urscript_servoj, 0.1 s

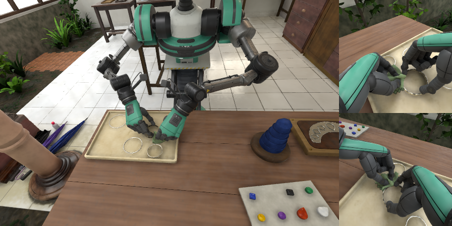R joints 45 49 -34 112 57 -60 45, 558 -123 28, -3 49 -87, 100 10 2, 25, tips 15 19 123, 15 75 126, 6 43 74, -10 40 66, -21 39 59. L joints 77 24 -71 90 57 -51 57, 584 -89 21, -14 -48 -87, -96 28 0, 0, tips 14 -43 123, 16 -59 124, 7 -45 62, -10 -43 56, -22 -42 51. Torso joints 163. Base. Camera 951 39 515, -70 -14 -70, -11 99 -9
servoj([0.7895, 0.8532, -0.5996, 1.9537, 1.0006, -1.0386, 0.7908]) # right
rq_move(188) # right
set_thumb([0.015, 0.019, 0.123]) # right
set_index([0.015, 0.075, 0.126]) # right
set_middle([0.006, 0.043, 0.074]) # right
set_ring([-0.010, 0.040, 0.066]) # right
set_little([-0.021, 0.039, 0.059]) # right
servoj([1.3454, 0.4270, -1.2472, 1.5670, 0.9887, -0.8883, 0.9911]) # left
rq_move(255) # left
set_thumb([0.014, -0.043, 0.123]) # left
set_index([0.016, -0.059, 0.124]) # left
set_middle([0.007, -0.045, 0.062]) # left
set_ring([-0.010, -0.043, 0.056]) # left
set_little([-0.022, -0.042, 0.051]) # left
set_torso([0.163])
set_base([0.000, 0.000, 0.0000])

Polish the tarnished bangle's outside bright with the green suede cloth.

servoj([0.7943, 0.8492, -0.6057, 1.9460, 1.0112, -1.0511, 0.7837]) # right
rq_move(131) # right
set_thumb([0.011, 0.006, 0.123]) # right
set_index([0.014, 0.090, 0.125]) # right
set_middle([0.006, 0.043, 0.073]) # right
servoj([1.3499, 0.4609, -1.2570, 1.6077, 0.9562, -0.8938, 1.0575]) # left
set_thumb([0.017, -0.051, 0.120]) # left
set_index([0.017, -0.051, 0.122]) # left
set_ring([-0.011, -0.043, 0.056]) # left
set_little([-0.022, -0.042, 0.050]) # left
set_base([0.000, 0.000, 0.0001])
